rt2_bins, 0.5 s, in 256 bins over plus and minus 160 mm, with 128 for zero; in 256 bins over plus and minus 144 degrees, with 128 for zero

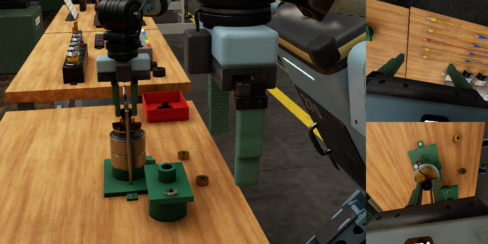R 522 -98 169, 0 1 -100, -100 0 0, 25. L 419 458 327, 0 0 -100, 0 100 0, 110. Base. Camera 520 867 516, -12 -92 -37, -99 13 -1

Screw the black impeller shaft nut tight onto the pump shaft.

0 128 128 126 128 128 168 163 128 128 128 128 128 128 0 128 128 128
